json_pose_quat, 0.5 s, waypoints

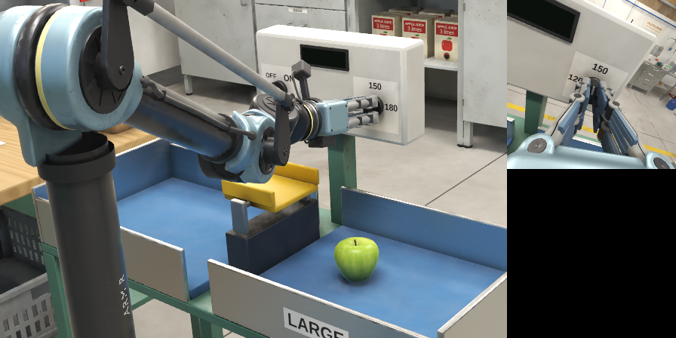R 646 603 251, 70 69 -17, 71 -68 16, 12. Camera 413 -796 698, 2 93 -36, 100 -5 -8
{"arm": {"position": [0.646, 0.603, 0.251], "rotation": [0.196, -0.683, -0.346, -0.612], "gripper": 0.012}}

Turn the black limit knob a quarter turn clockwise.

{"arm": {"position": [0.649, 0.600, 0.254], "rotation": [0.252, -0.707, -0.296, -0.591], "gripper": 0.042}}
